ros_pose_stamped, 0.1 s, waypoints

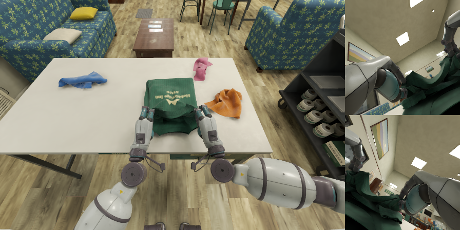R 559 -117 903, 90 17 -41, 40 7 91, 4, tips 22 50 151, 30 73 153, 6 74 153. L 551 99 904, 91 -6 -40, -40 2 -91, 18, tips 21 -39 153, 30 -77 155, 6 -77 155. Base. Head 0 55. Camera 193 0 1421, 57 0 -82, 0 -100 0
right_pose: {position: {x: 0.5589, y: -0.1165, z: 0.9027}, orientation: {x: 0.537, y: 0.644, z: 0.422, w: 0.345}}
right_gripper: {position: 0.0037}
right_thumb: {thumb_x: 0.0223, thumb_y: 0.0496, thumb_z: 0.1506}
right_index: {index_x: 0.0296, index_y: 0.0732, index_z: 0.1531}
right_middle: {middle_x: 0.0058, middle_y: 0.0742, middle_z: 0.1533}
left_pose: {position: {x: 0.5507, y: 0.0992, z: 0.9037}, orientation: {x: -0.574, y: 0.611, z: -0.400, w: 0.371}}
left_gripper: {position: 0.0181}
left_thumb: {thumb_x: 0.0211, thumb_y: -0.0387, thumb_z: 0.1533}
left_index: {index_x: 0.0297, index_y: -0.0770, index_z: 0.1548}
left_middle: {middle_x: 0.0061, middle_y: -0.0774, middle_z: 0.1546}
base: {forward: 0.0000, left: 0.0000, turn_left: 0.000}
head: {pan: -0.001, tilt: 0.961}

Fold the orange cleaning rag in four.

right_pose: {position: {x: 0.5490, y: -0.1215, z: 0.9028}, orientation: {x: 0.535, y: 0.642, z: 0.424, w: 0.348}}
right_gripper: {position: 0.0078}
right_thumb: {thumb_x: 0.0218, thumb_y: 0.0457, thumb_z: 0.1525}
right_index: {index_x: 0.0295, index_y: 0.0742, index_z: 0.1535}
right_middle: {middle_x: 0.0058, middle_y: 0.0742, middle_z: 0.1538}
left_pose: {position: {x: 0.5409, y: 0.0992, z: 0.9038}, orientation: {x: -0.572, y: 0.609, z: -0.403, w: 0.374}}
left_gripper: {position: 0.0189}
left_thumb: {thumb_x: 0.0213, thumb_y: -0.0380, thumb_z: 0.1537}
left_index: {index_x: 0.0298, index_y: -0.0783, index_z: 0.1545}
left_middle: {middle_x: 0.0062, middle_y: -0.0780, middle_z: 0.1547}
base: {forward: 0.0008, left: 0.0000, turn_left: 0.000}
head: {pan: -0.001, tilt: 0.959}
